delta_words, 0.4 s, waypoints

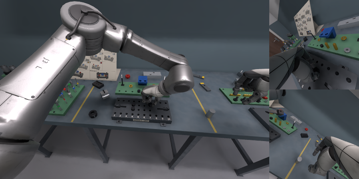R 412 279 287, 0 100 0, 9 0 100, 20, tips 14 25 134, 17 75 135, 7 47 80, -11 43 71. L 80 408 369, 0 100 0, 82 0 -57, 6, tips 16 -34 134, 17 -65 136, 8 -49 68, -11 -46 60. Base. Head 5 40. Camera 464, 0 65 76, 100 0 0

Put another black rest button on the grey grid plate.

R right 0t500501500i500500500m499500500r500500500 L down 8 tipnear 1 close 6t499487497i502513496m500500501r500500500 B500500500
